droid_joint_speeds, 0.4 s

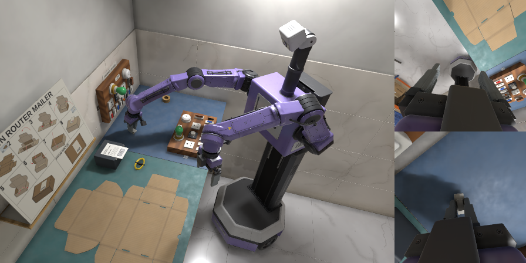R joints 102 19 -4 40 7 -63 68, 653 -476 30, 8 -17 -98, -90 -44 0, 21. L joints 148 2 19 80 12 -83 44, 554 141 273, 0 0 -100, 0 -100 0, 94. Torso joints 722. Base. Camera 991 684 1162, -41 -60 -69, -86 50 7

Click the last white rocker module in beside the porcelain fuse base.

[0.37, -0.11, -0.07, 0.36, -0.03, -0.01, 0.11, 1.00, 0.00, 0.00, 0.00, 0.01, 0.00, 0.00, 0.00, 0.00, 0.000, 0.000, 0.000, 0.000]
